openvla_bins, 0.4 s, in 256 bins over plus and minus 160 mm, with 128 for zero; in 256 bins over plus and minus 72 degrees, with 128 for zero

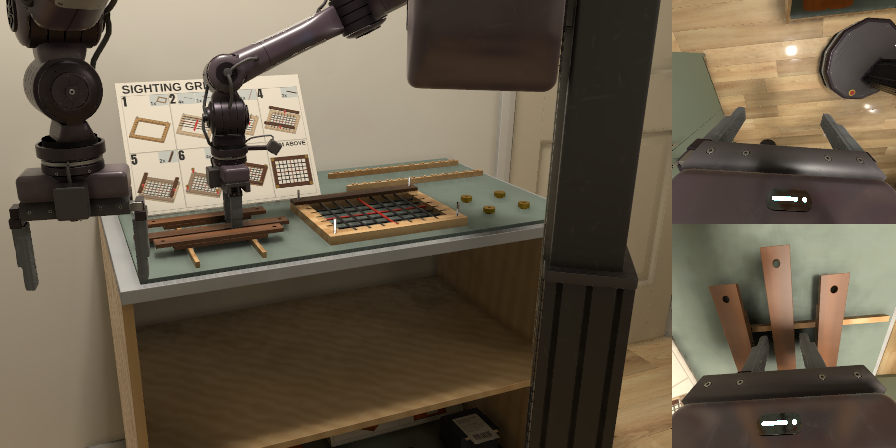R -201 -4 1334, 1 95 32, 38 30 -88, 44. L -281 56 772, 1 95 32, 98 -7 20, 110. Base. Camera 463, 0 -95 -32

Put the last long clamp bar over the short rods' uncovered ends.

128 128 128 128 128 128 15 128 128 128 128 128 128 255 128 128 128
